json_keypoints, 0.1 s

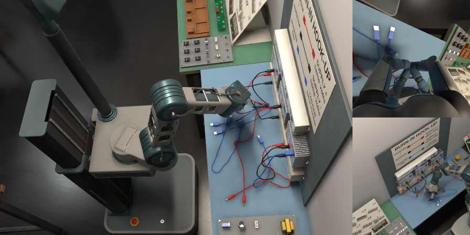R 461 173 115, -13 42 -90, 41 84 34, 5, tips 0 -15 153, 8 0 150, 0 9 151, -13 0 153. Base. Camera 469 -579 1377, -15 48 -87, 99 3 -16
{"arm": {"points": [475.8, 122.1, 222.2, 455.6, 162.6, 110.4, 465.7, 183.3, 118.7], "thumb": [0.0, -14.9, 153.5], "index": [8.3, 0.0, 150.3], "middle": [0.0, 8.7, 150.7], "ring": [-12.5, 0.0, 152.8]}, "base": [0.0, 0.0, 0.000]}

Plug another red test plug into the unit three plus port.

{"arm": {"points": [481.6, 111.2, 237.5, 477.6, 163.4, 129.1, 491.8, 175.5, 136.3], "thumb": [0.0, 5.8, 139.6], "index": [-18.2, 0.0, 128.5], "middle": [0.0, -18.0, 128.0], "ring": [19.3, 0.0, 126.8]}, "base": [-0.1, 0.0, 0.000]}
